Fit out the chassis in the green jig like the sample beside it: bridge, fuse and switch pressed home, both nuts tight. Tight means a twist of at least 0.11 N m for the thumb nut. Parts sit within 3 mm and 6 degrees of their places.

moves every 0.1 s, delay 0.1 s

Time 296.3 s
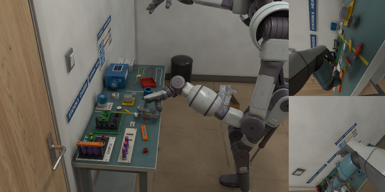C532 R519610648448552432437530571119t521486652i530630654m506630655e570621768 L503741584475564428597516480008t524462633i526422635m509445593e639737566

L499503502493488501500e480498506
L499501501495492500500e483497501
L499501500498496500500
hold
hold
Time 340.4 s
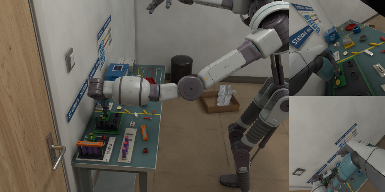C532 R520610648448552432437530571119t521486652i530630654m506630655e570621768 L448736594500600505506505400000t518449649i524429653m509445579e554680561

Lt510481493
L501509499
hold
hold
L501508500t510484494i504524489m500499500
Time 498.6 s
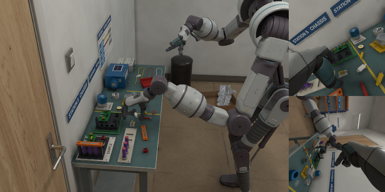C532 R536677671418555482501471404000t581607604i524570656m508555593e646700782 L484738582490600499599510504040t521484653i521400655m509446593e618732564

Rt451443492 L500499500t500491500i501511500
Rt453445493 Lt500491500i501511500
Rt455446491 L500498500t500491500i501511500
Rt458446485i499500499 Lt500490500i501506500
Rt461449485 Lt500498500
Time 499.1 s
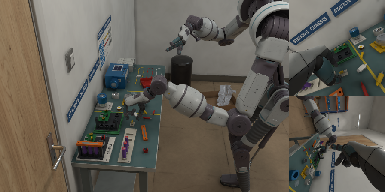C532 R536677671418555482501471404000t575604611i524571657m508555593e646700782 L484738582490600499599510504020t521471653i523416655m509446593e618732564

Rt460447484 L501499500t501492498i502511497m500500498
Rt458446486 Lt500499500i500502500m499500500
Rt457446492i498500499 L501498500t500497500i500500501
Rt456446493 L500499500500501499500t500498500i500501500m500500501
Rt455446494 L500499500t502481494i503519493m500500497
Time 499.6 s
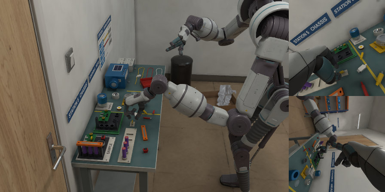C532 R536677671418555482501471404000t581607604i524570656m508555593e646700782 L485737582490600499599510504008t522463653i524424655m508446593e618732563

Rt455445494i499501499 L500499500t500499500i500499500m501500500
Rt453444492 Lm500500501
Rt453443492 L500498500
Rt454445493
Rt454445493
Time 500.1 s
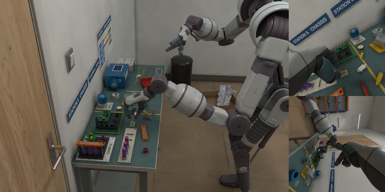C532 R536677671418555482501471404000t581607604i524570656m508555593e646700782 L485737582491600500600509503005t522460653i524424655m509446593e617732563

Rt454445492 L501500499
Rt452443492
Rt452443492
Rt453445493i500501500
Rt454445493
Rt453444492
Rt452443492
Rt451443491
Rt453445493
Rt451443492
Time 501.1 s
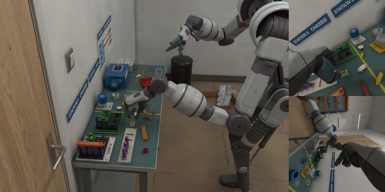C532 R536677671418555482501471404000t581607604i524570656m508555593e646700782 L485736582491600500600509503006t522461653i524423655m508446593e618732563

Rt453445493
Rt454444490 L500501501t500499500
Rt458446485i499500499 L498504503
Rt461449486 L496509505
Rt462449486 L497511505
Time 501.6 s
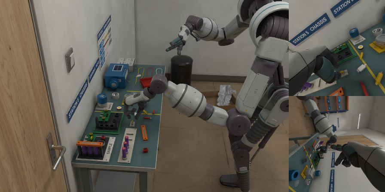C532 R536677671418555482501471404000t575604611i524572657m508555593e646700782 L485737583491600500600509503005t522460653i524423655m508446593e617732563

Rt460449488i498499499 L499512503
Rt457446492i498500499 L500509500
Rt456445493 L500508499
Rt455445493 L500505500
Rt455446494 L500504500
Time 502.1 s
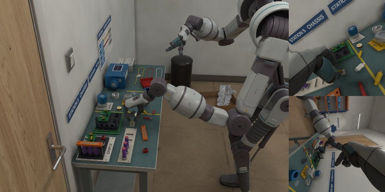C532 R536677671418555482502471404000t581607604i524570656m508555593e646700782 L484742583491600500600509503005t522460653i524423655m508446593e618732564

Rt454444493i499501499
Rt453444492
Rt453443492 Li500501500
Rt454445493 Lt500496500i500505500
Rt454445493
Rt454445493 Lt500496500i501505500
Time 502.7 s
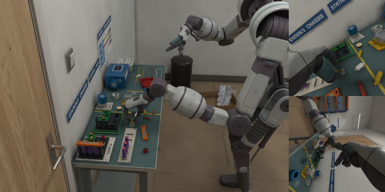C532 R536677671418555482501471404000t581607604i524570656m508555593e646700782 L484743583491600500600509503002t522458653i524426655m508446593e619732564

Rt453445493 Lt500496500i501505500
Rt452443492 Li501505500
Rt453445493i500501500 Lt499497500i500505500
Rt453445493 Lt499496500i500504500
Rt453444492 Lt500498499i500503498
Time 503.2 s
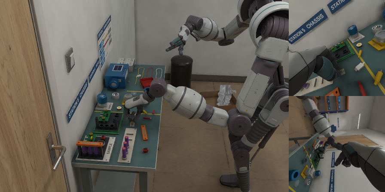C532 R536677671418555482501471404000t581607604i524570656m508555593e646700782 L484743583491600500600509503000t522454653i525432655m508446593e619732564

Rt453445493 Lt501492497i502509496m500500497
Rt451443492 Lt502486495i503514494m500501496
Rt451443492 Lt502485495i503515495m500500496
Rt453445493 Lt502487495i502513495m500500496
Rt453444492 Lt501492497i500508497m500500496
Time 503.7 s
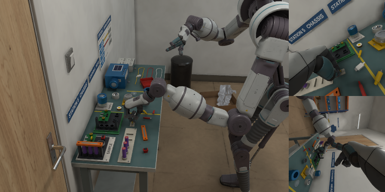C532 R536677671418555482502471404000t581607604i524570656m508555593e646700782 L484743583491600500600509503000t522452652i526435655m508446589e619732564

Rt453445493 Lt501499500i499502499m500500496
Rt451443492 Lm500499497
Rt451443492 Lm500499500
Rt452445493 Lt501500500i500501500m500500508
Rt453445493 L500503500t501498499i500502499m500501506
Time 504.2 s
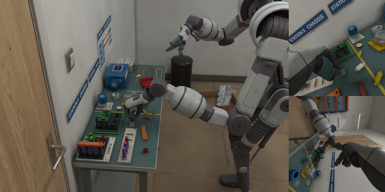C532 R536677671418555482501471404000t581607604i524570656m508555593e646700782 L484742584491600500600509503000t521451652i525436654m508445585e619732564

Rt453445493 L500504500m500500502
Rt451443492 L500505500
Rt452445493 L500506500m500500498
Rt452445493 L500508500
Rt452445493 L501509500
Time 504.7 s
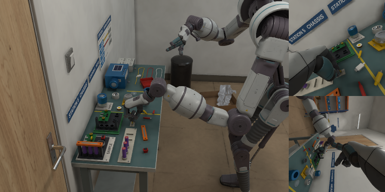C532 R536677671418555482502471404000t581607604i524570656m508555593e646700782 L484742584490600500599510503000t521451652i525436653m508446588e619732564

Rt451443492 L501510500
Rt450443491i501502500
Rt454445490i500501500 L500511500
Rt459448486i500500499
Rt461449485i499500499
Rt460447484
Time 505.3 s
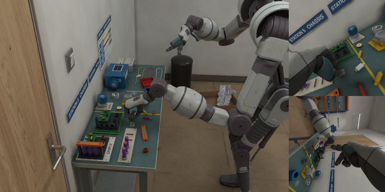C532 R536677671418555482502470404000t574604611i524572657m508555593e647700781 L484743584490599500599510503000t520451652i525436654m508446588e619732564

Rt460447484i499499499
Rt462449485i498499499
Rt463449486i498499499
Rt461448488i498499499 L500513499
Rt458447493 L500514500
Rt456446493 L501516500
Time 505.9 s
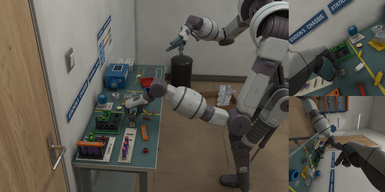C532 R536677671418555482502470404000t581607604i524570656m508555593e646700782 L484743584490599500599510503000t520451652i525436653m508446588e619732564

Rt456446494 L501517500
Rt454444492i498501499 L500519499
Rt454444492 L500519499
Rt455445493
Rt455445494i499501499 L500519500
Rt454444493
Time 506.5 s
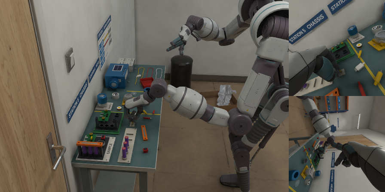C532 R536677671418555482502470404000t581607604i524570656m508555593e647700781 L484743584489599500599511503000t520451651i525434654m508446588e619732564

Rt453443492 Li501507498
Rt453443492 Lt502495499
Rt454445493
Rt454445493
Rt454445493 L500505499m500500499
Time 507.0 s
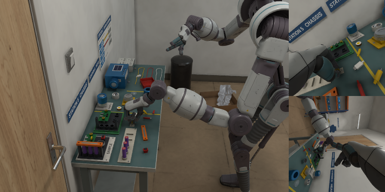C532 R536677671418555482502471404000t581607604i524570656m508555593e646700782 L484746584490600500599510503000t520453652i525432655m508446588e620733565

Rt453445493i499501500 L501503499m500500498
Rt452443492 L501502499
Rt453445493i500501500 L500501500t501497499i501503499
Rt453445493 Lt499500500i500501500m500500501
Rt453444492 Lt500501500i500499500
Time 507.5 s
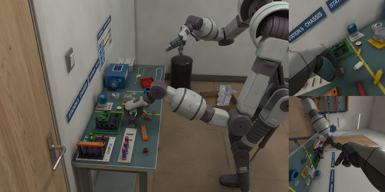C532 R536677671418555482502471404000t581607604i524571656m508555593e646700782 L484746584491600500600509503000t521453652i525432655m508446586e620733565

Rt453445493 Lt500501500
Rt451443492 Lt500501500i500499500
Rt451443492 Lt500502500i500499500
Rt453445493 Lt500505500i499495500
Rt453444492 Lt501508500i499490499m500500503
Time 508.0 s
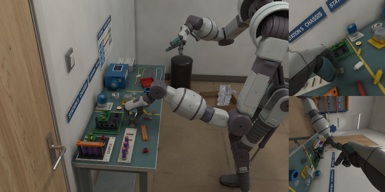C532 R536677671418555482502471404000t581607604i524571656m508555593e646700782 L484746584491600500600509503000t520455652i525430655m508446587e620733565

Rt453445493 Li499492500m500500504
Rt451443492 Lt501503501i499496500
Rt451443492 Lm500500503
Rt452445493
Rt453445493
Rt453445493
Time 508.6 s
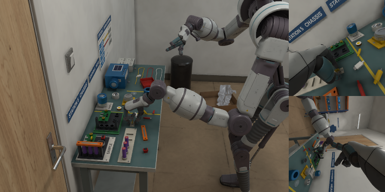C532 R536677671418555482502471404000t581607604i524571656m508555593e646700782 L484746584491600500600509503008t521462653i523422655m509446593e620733565

Rt451443492
Rt452445493
Rt452445493
Rt452445493i501501500 L501501500
Rt451443492
Rt450443491
Rt454445490i500501499
Rt459448486i499500499
Rt461449485i499500499 L500501500
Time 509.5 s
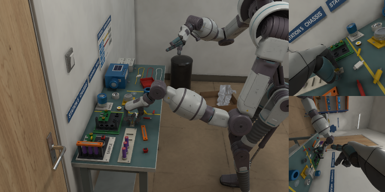C532 R536677671418555482502471404000t575604611i524572657m508555593e646700782 L484746584491600500600509503008t521462653i523422655m509446593e620733565

Rt460447484i499500499 L500500500
Rt460447484 L500495500
Rt462449485i498499499 L500489500500501500500
Rt463449486 L499484500500503500500
Rt461448488 L498483500500506499500
Rt458447493 L496485500500508499500
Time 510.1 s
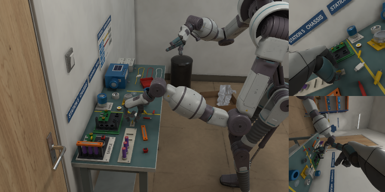C532 R536677671418555482502471404000t581607604i524570656m508555593e646700782 L484741584491600500600509500008t521462653i523422655m509446593e619732564

Rt456446493 L495488501500510499500
Rt456446494 L495492501500509499500
Rt454444492 L496494501501506500500
Rt454444492i498501499 L498497501501503500500
Rt455445493
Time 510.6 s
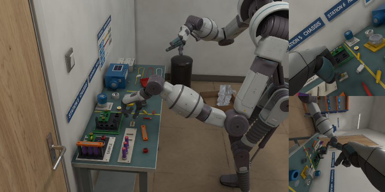C532 R536677671418555482501471404000t581607604i524570656m508555593e646700782 L482736584492600501599508487008t521462653i523422655m509446593e613729558

Rt455445494i499501499
Rt454444493
Rt453443492
Rt453443492 Lt500501500i500498501
Rt454445493 Lt500510502i499487503
Rt454445493 Lt500528503i498469502
Rt454445493 Lt500542500i498460499
Rt453445493i499501500 Lt501540496i500464495
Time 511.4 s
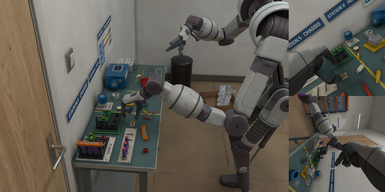C532 R536677671418555482501471404000t581607604i524570656m508555593e646700782 L482736584492600501599508486038t521481656i522399658m509446593e613729558

Rt452443492
Rt453445493i500501500
Rt453445493i500501499 Lt500504499
Rt453444492
Rt453445493
Rt451443492
Rt451443492
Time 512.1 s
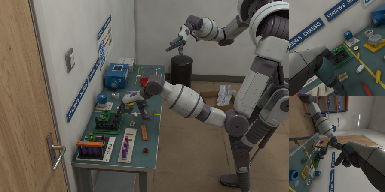C532 R536677671418555482501471404000t581607604i524570656m508555593e646700782 L482736584492600501599508486085t521514652i522371653m509446593e613729558

Rt453445493 Lt500498501i499508502
Rt453444492 L499500500500502500500t500495502i499511502
Rt453445493 L499500500500504500500t500496501
Rt451443492 L498499500500506500500t500496501i500505500
Rt451443492 L496498500500508500500t500495501i500504500
Rt452445493 L493496501500510499500t500496500i500504500
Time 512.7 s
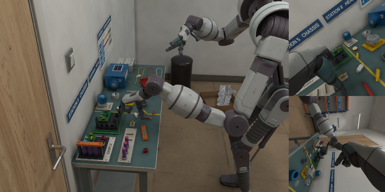C532 R536677671418555482501471404000t581607604i524570656m508555593e646700782 L481736584492600501598508480074t522509653i521383655m509446593e613728556

Rt453445493 L492495502500512499500i500504500
Rt453445493 L490494503500513499500t500498499i500504500
Rt451443492i501501500 L489494502500513499500t500496500i500504500
Rt452445493 L488493503500514499500t500495500i500504500
Rt452445493 L488493502500514500500t500495500i500504500
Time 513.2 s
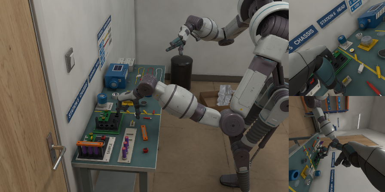C532 R536677671418555482501471404000t581607604i524570656m508555593e646700781 L476733586494600502591506460065t522503653i521389655m509446593e605723551

Rt452445493 L487493503500514500500t500495500i500504500
Rt451443492 L487494503500514499500t500495500i500504500e479488498
Rt450443491 L487493503500514499500t499495500i500504499
Rt454445490i499501499 L487494503500514499500t499495500i500504496
Rt459448486 L487493503500514500500t500495500i501505493
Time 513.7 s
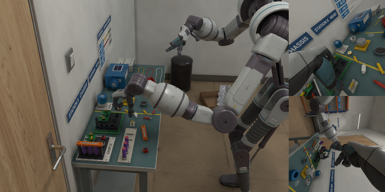C532 R536677671418555482501471404000t576604610i525571657m508555593e646700781 L471731587496600503580505441054t522495653i521395655m509446593e595717548

Rt461449485i499500499 L486493503500513500500t500495500i501504492
Rt460447484i499500499 L487493503500513500500t500495500i501504492
Rt460447484 L486493503499514499500t500495497i501504492
Rt462449486i498500499 L487494504499514499500t500495494i501504492
Rt463449486 L486494504500514500500t501495492i502504493
